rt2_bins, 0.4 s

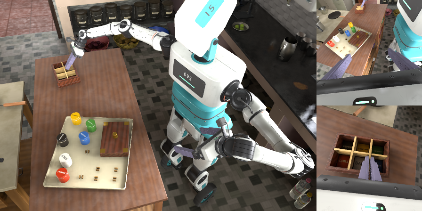R 426 -809 46, 59 -12 -80, -21 -98 0, 5. L 340 235 337, 3 -76 -65, -100 -3 0, 128. Base. Camera 819 601 1164, -44 -52 -74, -79 62 3

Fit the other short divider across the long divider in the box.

0 128 128 128 128 127 127 153 128 128 128 128 128 128 0 128 128 128
